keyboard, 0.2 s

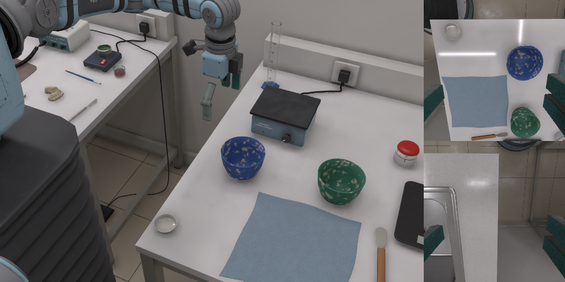R -36 612 146, 0 100 0, 42 0 91, 120. L 16 668 846, 0 100 0, 42 0 91, 120. Camera 989, 0 68 73, 100 0 0

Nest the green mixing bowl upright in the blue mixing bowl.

L> x7
